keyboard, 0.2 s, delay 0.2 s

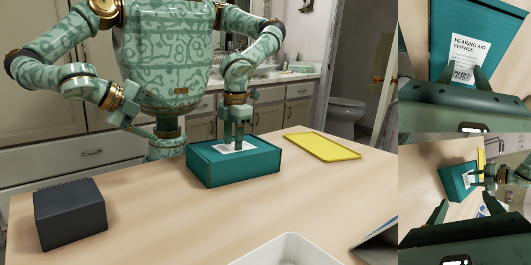R -97 194 648, 77 53 36, 47 -85 23, 80. L 99 285 726, 0 100 0, 44 0 -90, 44. Base. Camera 372, 0 33 94, 100 0 0

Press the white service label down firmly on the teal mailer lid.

L> a23 f1 s11
